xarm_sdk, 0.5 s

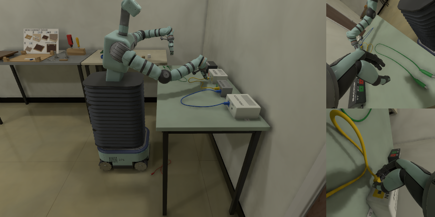R 693 -22 840, 51 3 -86, -2 100 2, 10, tips 12 27 104, 20 49 105, 6 49 105. L 438 348 940, 10 2 -99, -16 99 0, 26, tips 13 -20 105, 20 -59 105, 6 -59 105. Base. Camera 350 -1378 1343, 1 87 -50, 100 -1 0
right.set_servo_cartesian([692.7, -22.5, 839.9, 178.7, 30.6, -179.6])
right.set_gripper_position(107)
right.move_thumb(12.3, 26.7, 103.9)
right.move_index(20.0, 49.5, 105.4)
right.move_middle(5.9, 49.4, 104.9)
left.set_servo_cartesian([438.3, 348.0, 940.2, -180.0, 5.9, -171.0])
left.set_gripper_position(278)
left.move_thumb(12.6, -19.8, 104.6)
left.move_index(20.4, -58.9, 104.9)
left.move_middle(5.5, -58.6, 105.1)
base.move(0.0, 0.0, 0.0)

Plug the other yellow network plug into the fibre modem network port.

right.set_servo_cartesian([708.0, -24.3, 837.1, 178.3, 30.8, -179.5])
right.set_gripper_position(0)
right.move_thumb(14.6, 40.9, 99.5)
right.move_index(18.7, 42.1, 103.0)
right.move_middle(4.9, 41.4, 101.0)
left.set_servo_cartesian([437.8, 348.2, 940.4, -180.0, 5.9, -171.0])
left.move_thumb(12.6, -19.1, 103.7)
left.move_middle(5.3, -59.1, 105.1)
base.move(0.0, -0.1, 0.0)
